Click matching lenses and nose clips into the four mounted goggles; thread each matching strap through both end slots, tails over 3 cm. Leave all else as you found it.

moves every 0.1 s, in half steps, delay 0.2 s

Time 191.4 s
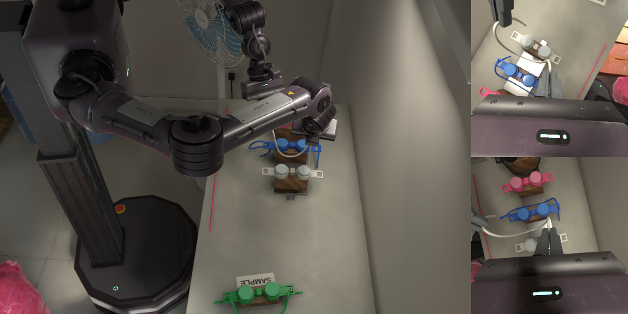C549 R553717452511587549598501478003e481642380 L521716460519587454407500462003e471641556

R517546507500504500500e517520532 L505500489498492499500
R500528503 Le503496490
R496506502
hold
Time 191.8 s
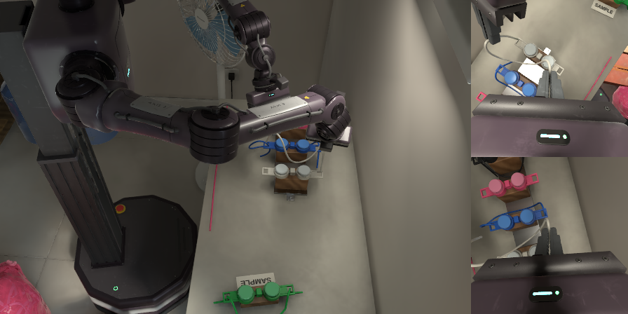C549 R560726455512586549597500475003e485646387 L524718456522586455410500456003e473642551

hold
R497500500
hold
hold
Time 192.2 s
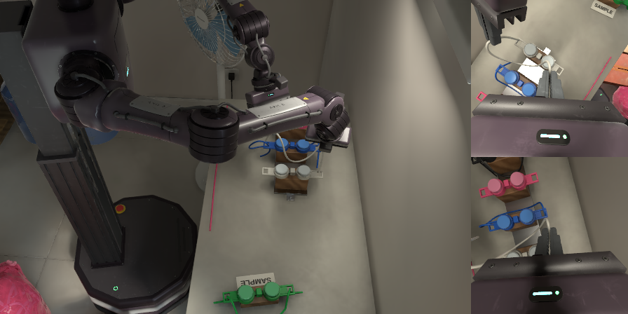C549 R560727455512587549597500475003e485646387 L524718456522586455410500456003e472641551

R494498501
hold
hold
hold
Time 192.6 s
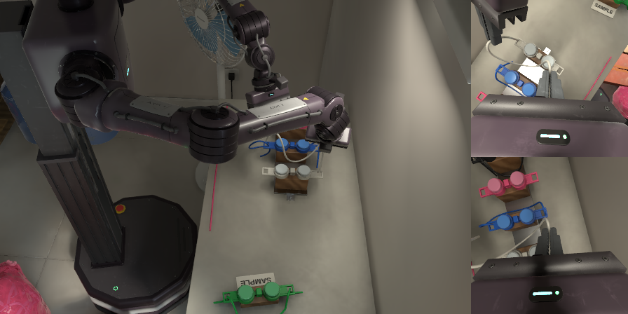C549 R560727454512587549597500475003e485646387 L524718456522586455410500456003e472641551

hold
R496502502
R497504505
R495504507
